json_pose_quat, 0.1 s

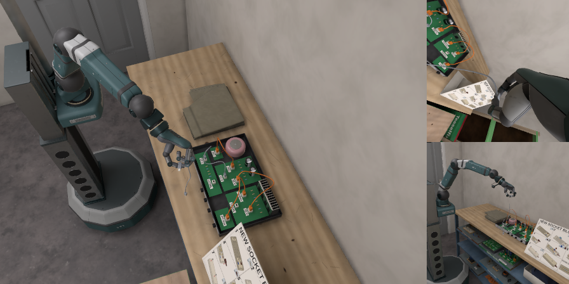R 389 -615 418, -21 -66 -72, 95 -30 0, 1, tips 20 35 107, 18 57 108, 7 45 63. Base. Camera 324 -1172 1410, 17 53 -83, 95 -31 0
{"arm": {"position": [0.389, -0.615, 0.418], "rotation": [0.221, 0.745, 0.550, -0.304], "gripper": 0.001, "thumb": [0.020, 0.035, 0.107], "index": [0.018, 0.057, 0.108], "middle": [0.007, 0.045, 0.063]}, "base": [0.000, 0.000, 0.000]}

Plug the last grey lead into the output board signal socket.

{"arm": {"position": [0.387, -0.637, 0.416], "rotation": [0.219, 0.750, 0.544, -0.306], "gripper": 0.000, "thumb": [0.021, 0.056, 0.093], "index": [0.023, 0.037, 0.093]}}
